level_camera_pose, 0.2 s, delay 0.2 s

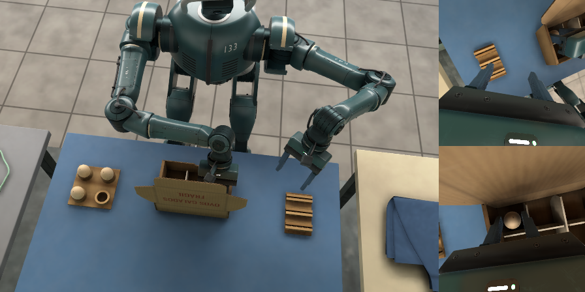R 30 1141 429, -6 87 -49, -99 0 12, 41. L 239 1029 456, -28 91 -30, -75 -1 66, 75. Base. Camera 1189, 3 88 47, 100 -4 0
R507785357494587451401500512041 L560757364472591470425499566075 B500500500

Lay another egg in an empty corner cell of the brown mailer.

R502773360494587452401500512051
